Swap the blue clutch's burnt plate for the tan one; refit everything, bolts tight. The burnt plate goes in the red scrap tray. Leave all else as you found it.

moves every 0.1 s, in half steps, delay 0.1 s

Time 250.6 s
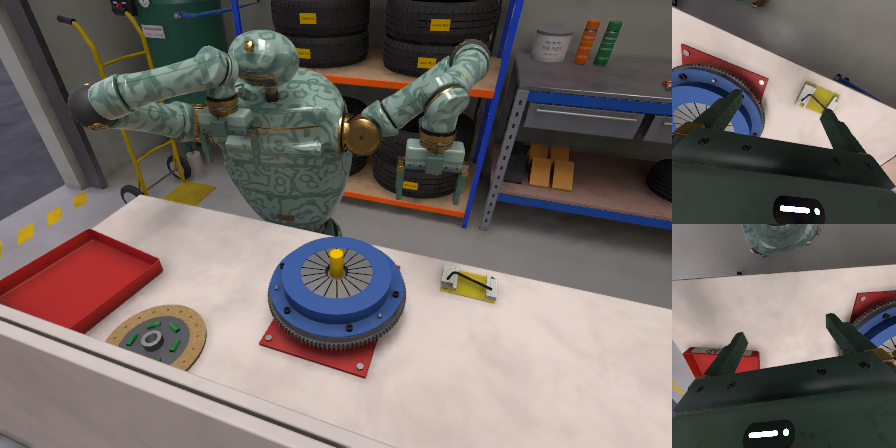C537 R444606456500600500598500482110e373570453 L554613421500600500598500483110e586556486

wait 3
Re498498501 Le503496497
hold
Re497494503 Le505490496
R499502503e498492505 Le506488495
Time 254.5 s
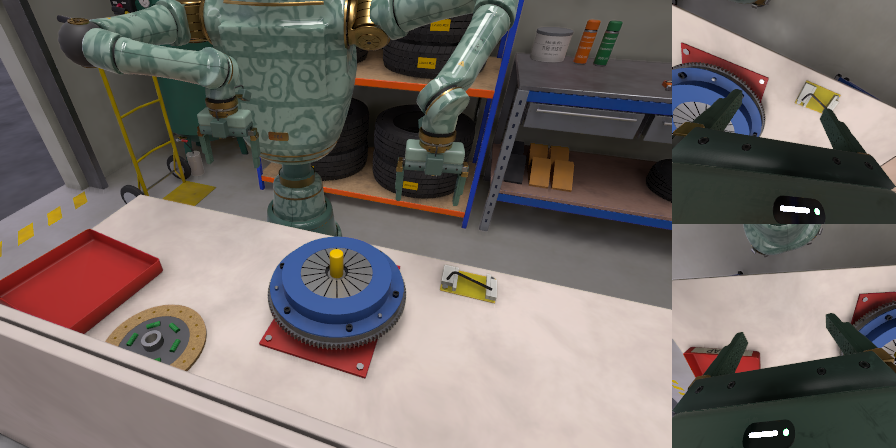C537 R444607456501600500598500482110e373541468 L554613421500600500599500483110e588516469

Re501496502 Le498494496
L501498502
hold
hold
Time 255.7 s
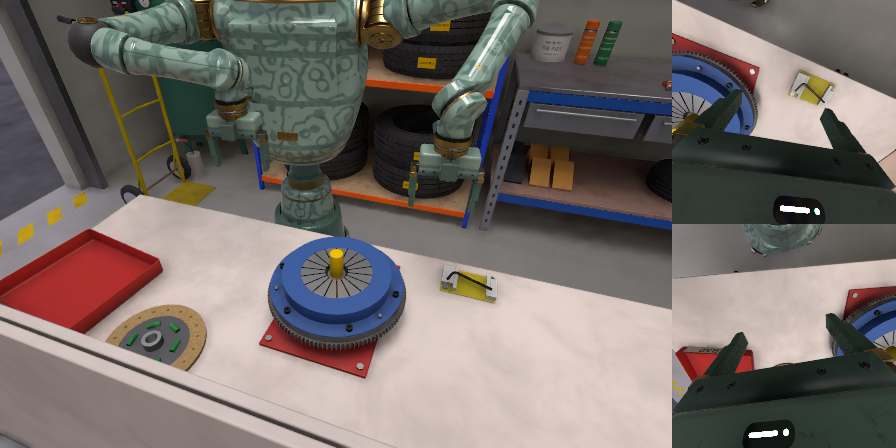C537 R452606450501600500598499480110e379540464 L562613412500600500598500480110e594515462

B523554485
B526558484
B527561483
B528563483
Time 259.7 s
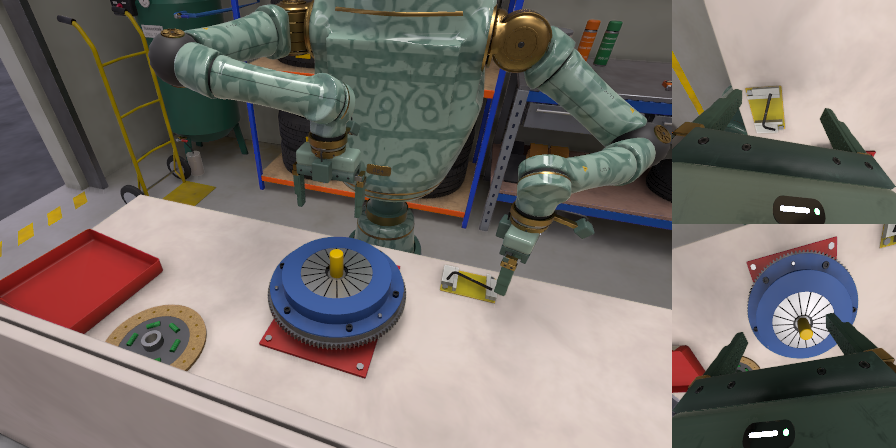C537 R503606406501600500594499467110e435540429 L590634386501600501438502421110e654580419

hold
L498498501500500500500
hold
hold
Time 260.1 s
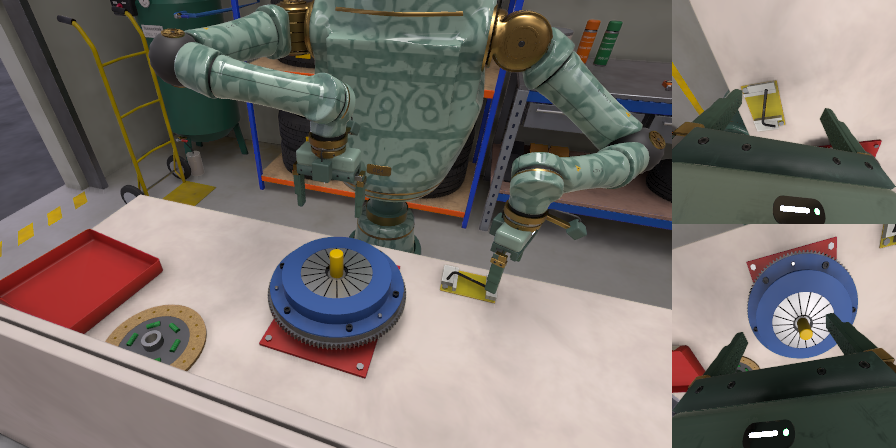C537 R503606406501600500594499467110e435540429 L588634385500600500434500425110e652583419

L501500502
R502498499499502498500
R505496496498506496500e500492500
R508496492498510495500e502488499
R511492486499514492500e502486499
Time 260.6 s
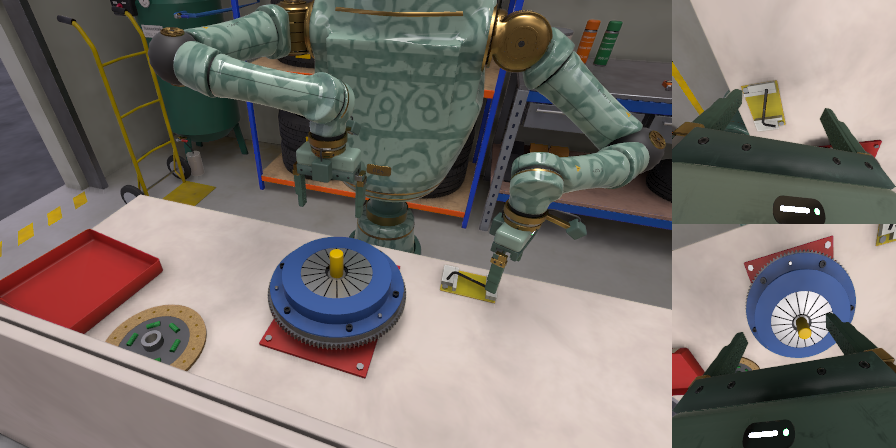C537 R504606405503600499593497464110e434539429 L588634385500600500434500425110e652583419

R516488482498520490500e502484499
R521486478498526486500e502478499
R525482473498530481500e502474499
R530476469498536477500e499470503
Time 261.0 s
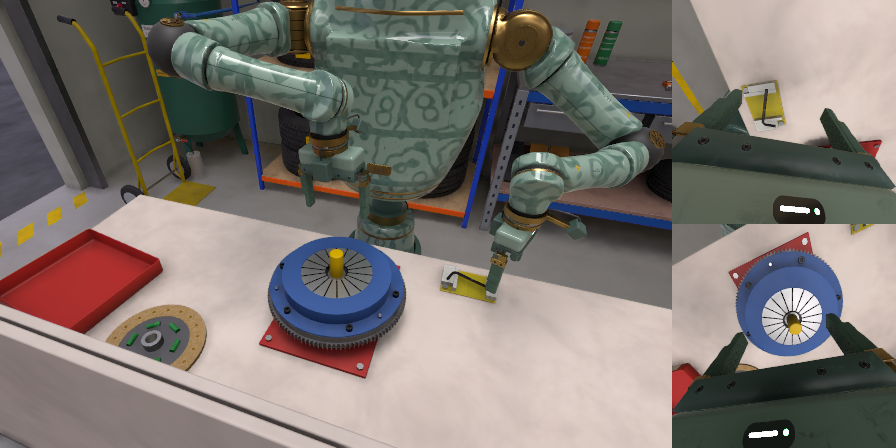C537 R508603401511599497586489449110e435536429 L588634385500600500434500425110e652582419

R537470466500542471500e501472502
R544464467504548465500e498470505
R554458469510554458500e496476506
R566450475517560451500e494482507
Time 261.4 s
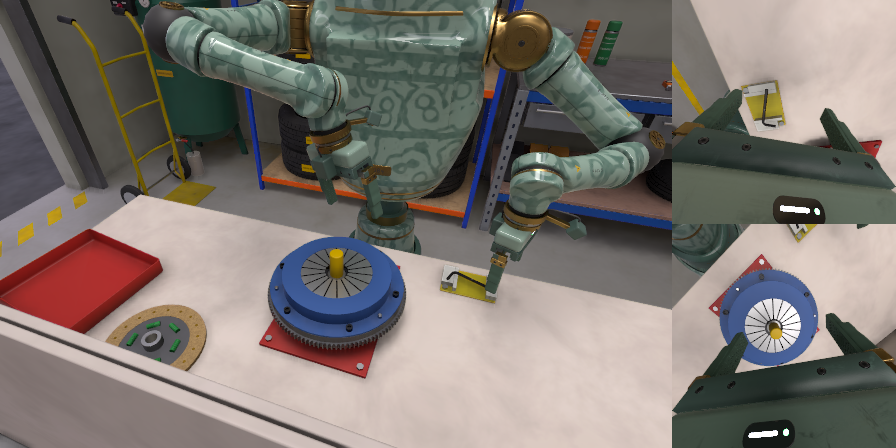C537 R517597394531595493560475424110e435530429 L588633385500600500434500425110e652583419

R578446487530564440500e492500506
R586438501546566431500e486518508
R588432515564566423500e484546507
R587424527580564420500e477566512
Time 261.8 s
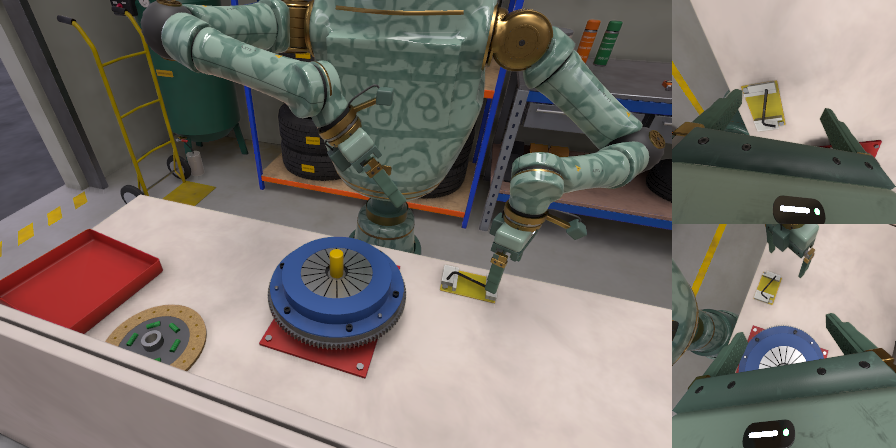C537 R533584392566575494508486401110e434529430 L588634385500600500434500425110e652582419

R574418533593560419500e477586517
R555408526603554417500e476598526
R532410512612550417500e479604531
R507412490617546419500e484602538
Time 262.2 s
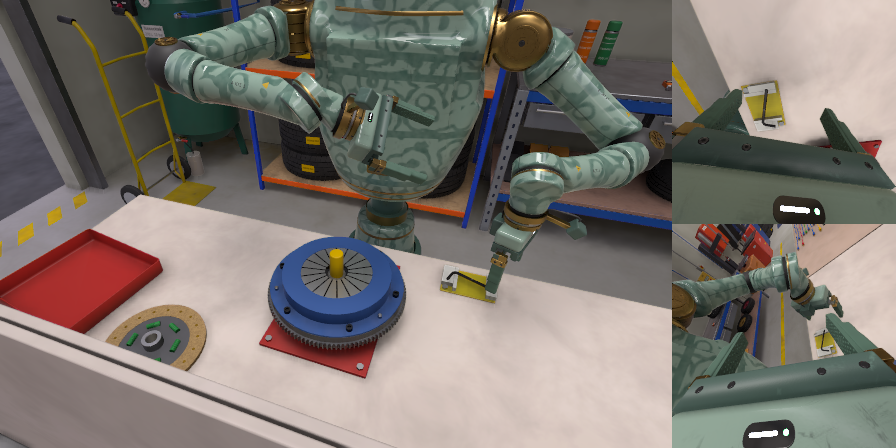C537 R547566397596529497479560423110e430544433 L588634385500600500434500425110e652583419

R483422466620544420500e486598543
R460438445620542425500
R442460429617540428500
R430482417612540432500
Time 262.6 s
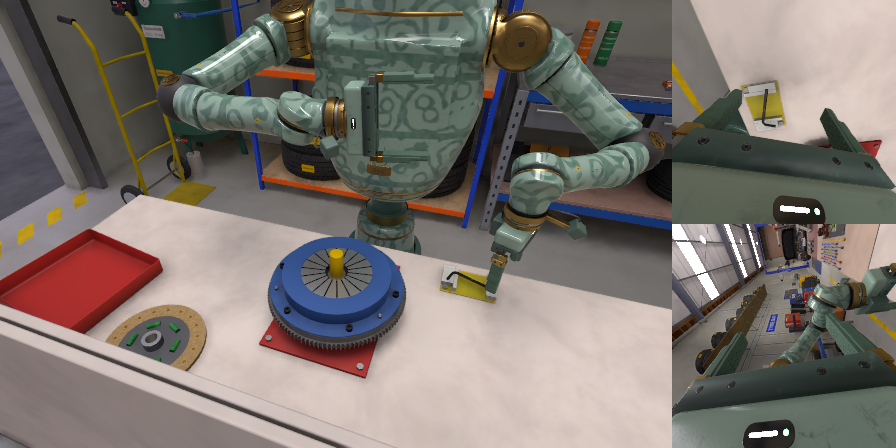C537 R541552388595489471513599503110e427562441 L588634385500600500434500425110e652583419

R423504412608540437500
R420524415604538443500
R423542425601536446500e502532523
R427554440596534450500e505530522
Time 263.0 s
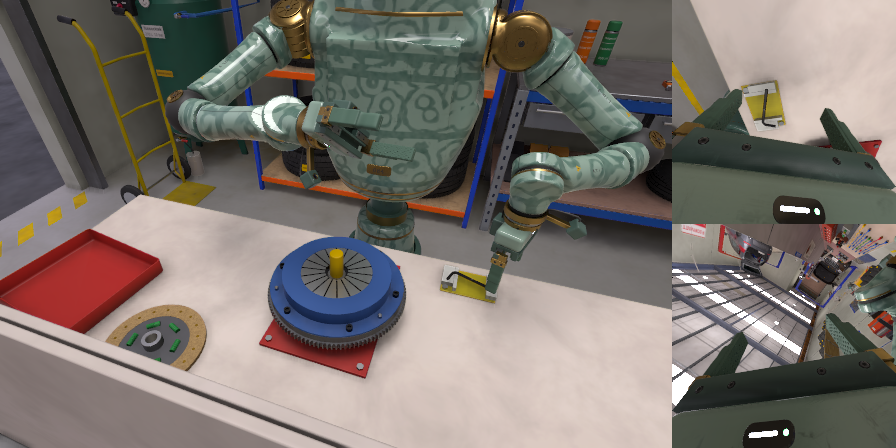C537 R526554370576489436558556559110e426571448 L588634385500600500434500425110e652583419

R433566458593530454500e505526520
R441574476590526457500e503522516
R453578493587524459500e502520514
R463574510584520462500e502516514
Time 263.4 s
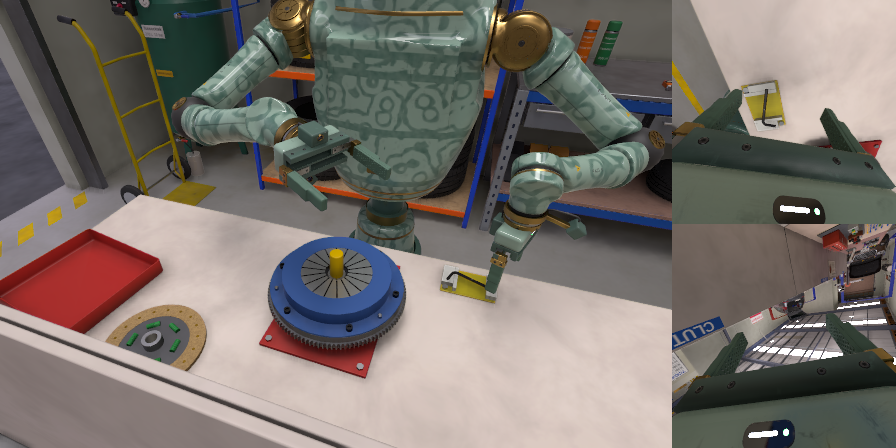C537 R512569362562518424578489561110e427577452 L588634385500600500434500425110e652583419

R473566523579516465500e502514514
R481560535574512469500e501514513
R486554541568510472500e500512511
R492544545564508476500e500510511
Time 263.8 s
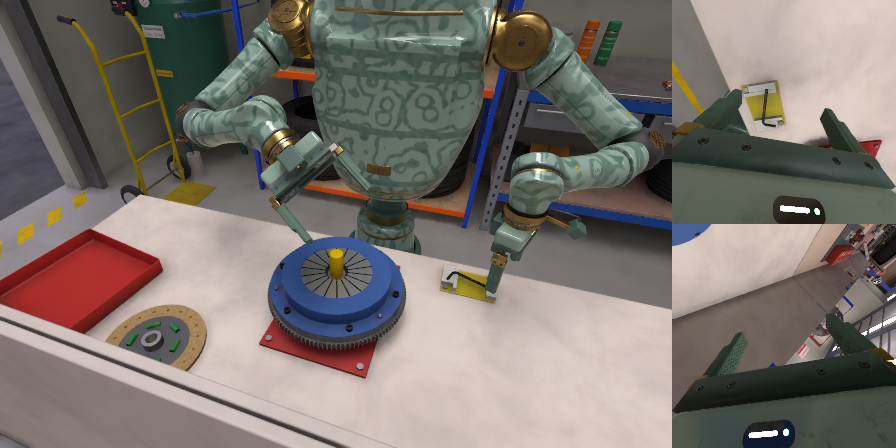C537 R507583367562544435575442532110e427580455 L588634385500600500434500425110e652583419

R495534548556504479500e501508508
R498526549551502482500e501508508
R499522547545502484500e501508508
R502514543540500487500e501504506
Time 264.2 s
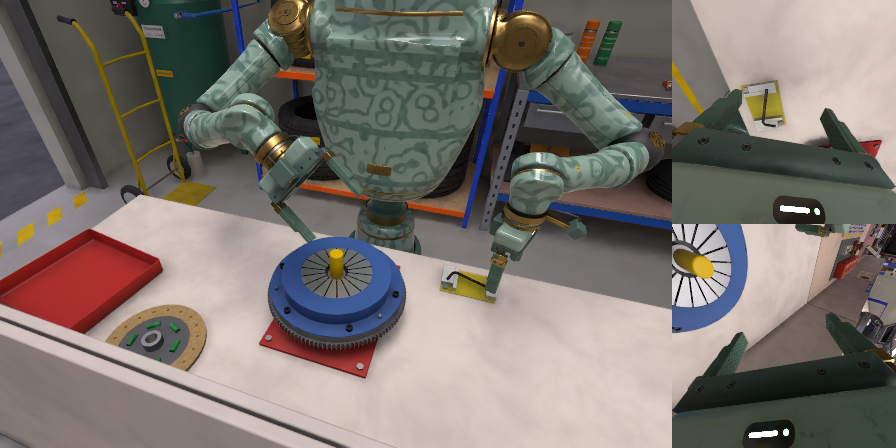C537 R506590377568558454565424501110e427582457 L588634385500600500434500425110e652583419

R502508539532498488500e501504506
R501504532526498490500e500504504
R501504526521498493500e500504504
R501502522515498495500e501502502
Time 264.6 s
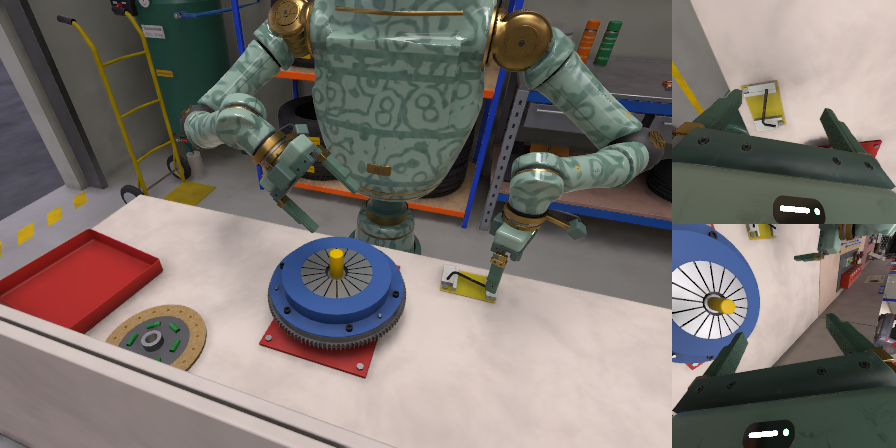C537 R506592385573561469559421484110e427583459 L588634385500600500434500425110e652583419

R500500515512498497500e501502502
Re500502500
hold
hold
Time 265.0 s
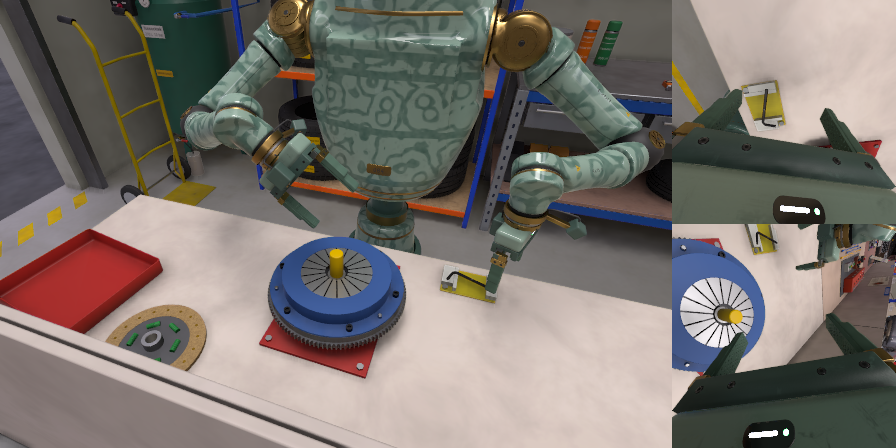C537 R506592388574562474558421479110e427584459 L588634385500600500434500425110e652583419

hold
R501498502499500498460 L504512509
R501498502499502498460 L506526519
R501500502500502500460 L510542528
R501500502500500500460 L513550534500500500460
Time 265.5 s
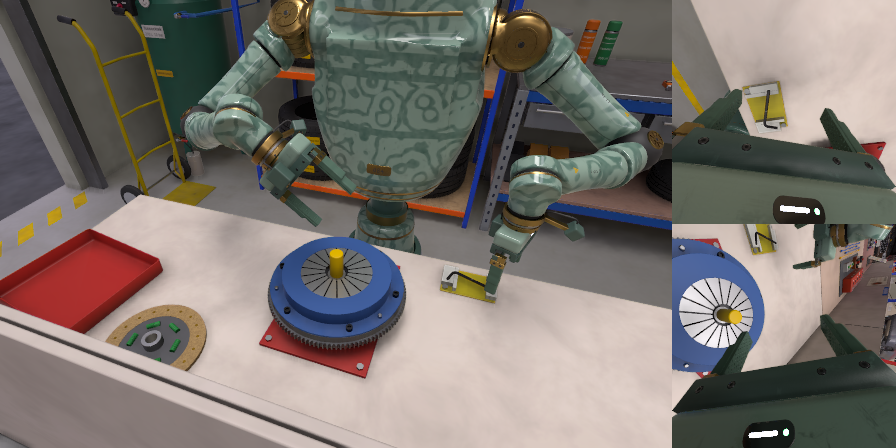C537 R506592388574561473557421479081e427584460 L589636387500600500434500425110e653583421

R500498500498500501460 L512544532500498500460
L508532523500498500460
R500500500500500500500 L503516512500500500460
L502506504500500500460
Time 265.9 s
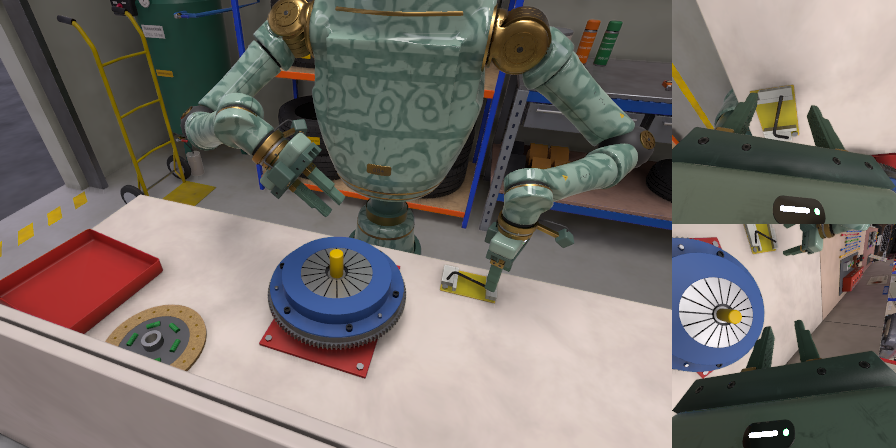C537 R506592388574561472558421479030e427584460 L591645393500600500435500424070e655585427

L500500500500500500460e499504507
L500498500500500500485
hold
hold
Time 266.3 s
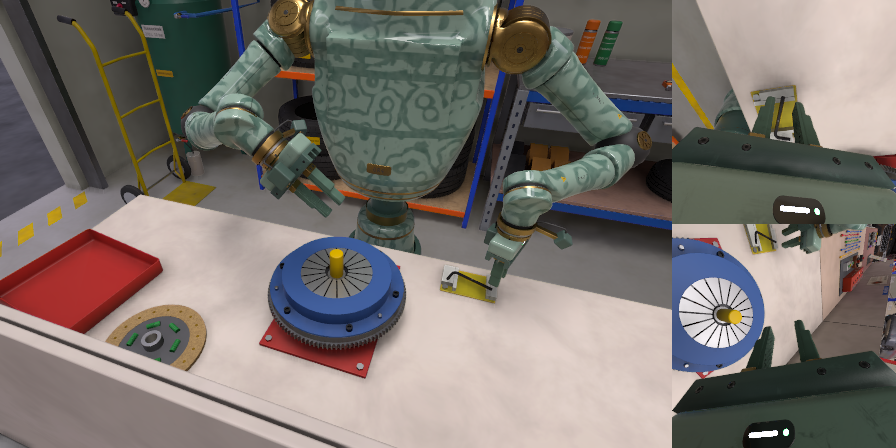C537 R506592388574561473558421479030e427584460 L591646394500600500435500424026e654586429

hold
hold
L490510511
L479520521500498500500
L472530526500496500500
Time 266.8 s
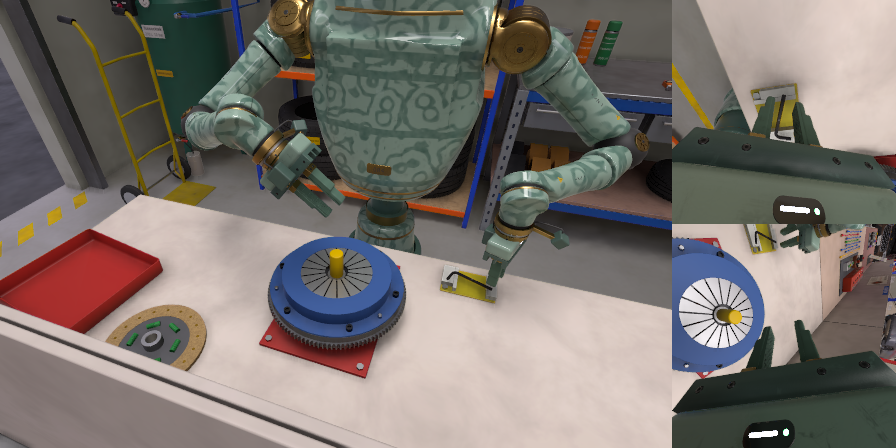C537 R506592388574561473558421479030e427584460 L590648395500600500435500424026e654587429

L473534523498494501500
L481534515
L492530508
L497518503
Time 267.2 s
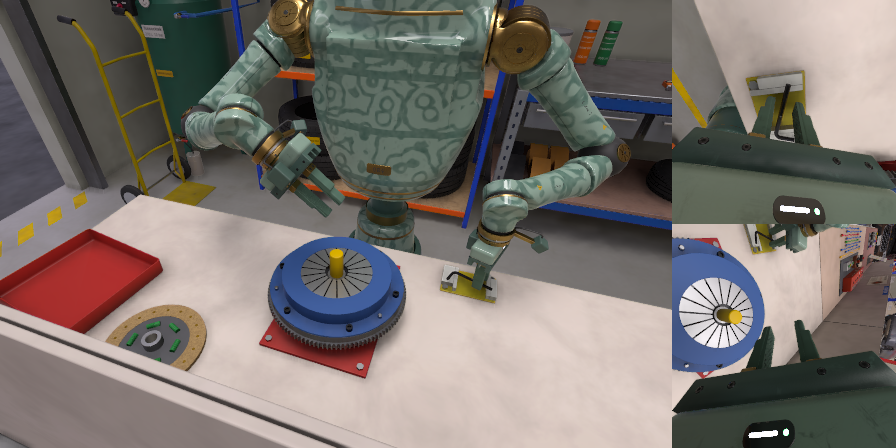C537 R506592388574561473558421479030e427584460 L585655399500600500437500422026e649593432

hold
hold
L500498500500500500474
hold
hold
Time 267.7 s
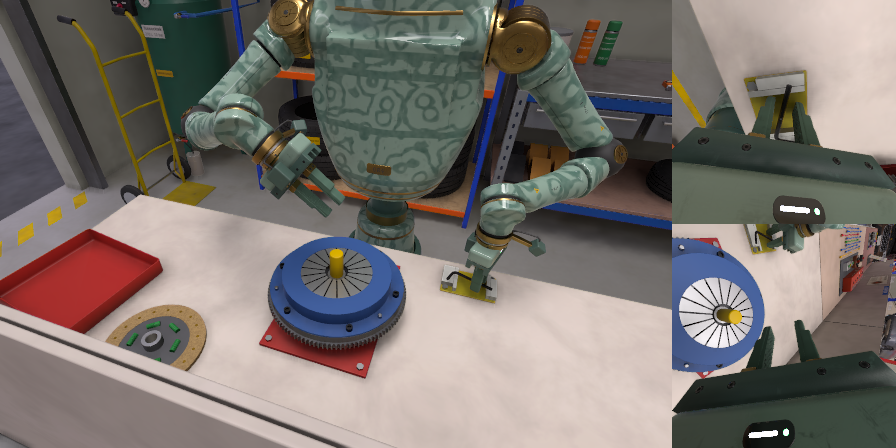C537 R506592388574561473558421479030e427584460 L585656399500600500437500422026e648594433

hold
L501496502
L498478501
L493456499501498502500
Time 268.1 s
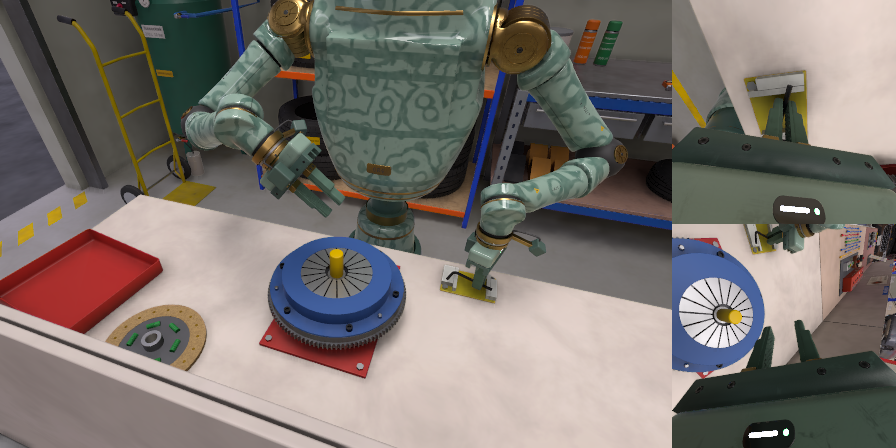C537 R506592388574561473558421479030e427584460 L585656399500600500437500422006e649594433

L469434494504496509500e492498473
L442422489507492516500
R498498501 L418426484510488522500
L404434481511486524500
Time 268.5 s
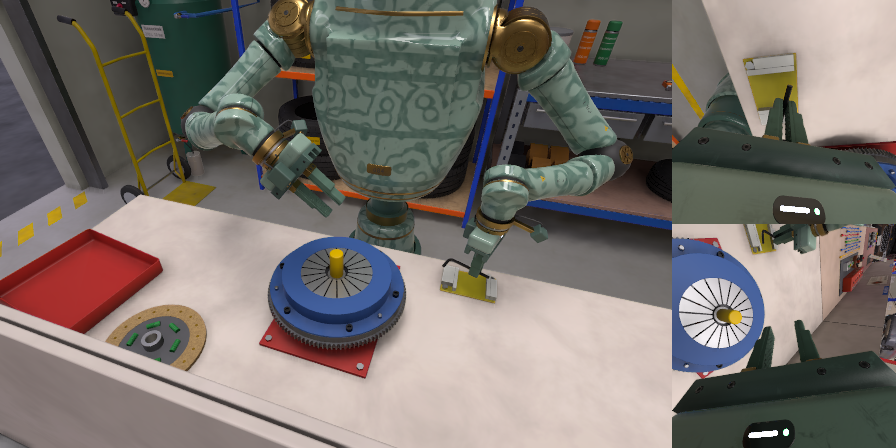C537 R506592388574561473558421479030e427584460 L579643398493600502440497420006e647593427

L399438479513486525500e440520448
L399438479514486527500e437518452
L399438479514486527500e436514454
L399438479514486527500e434510455
